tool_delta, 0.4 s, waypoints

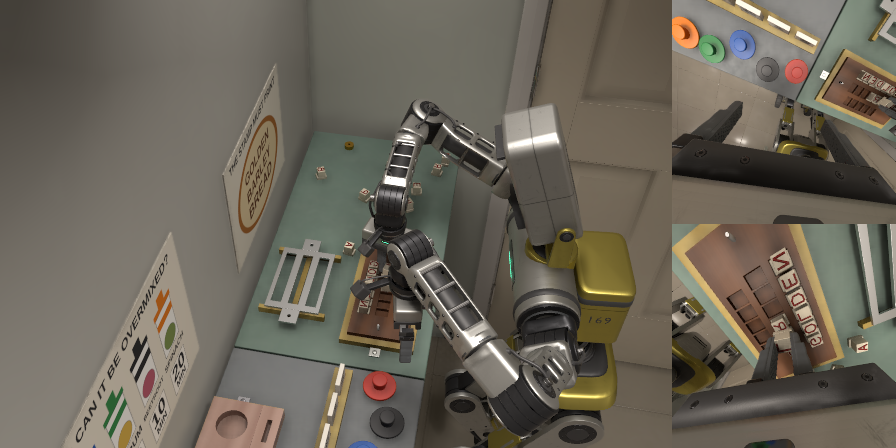R 98 1303 1141, 1 100 1, -90 1 44, 19. L 107 1139 848, 0 100 0, 4 0 100, 110. Base. Camera 1382, -1 71 70, 100 2 0

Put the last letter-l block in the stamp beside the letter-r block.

R537491507499501472481 L500500500500500500500 B500500500
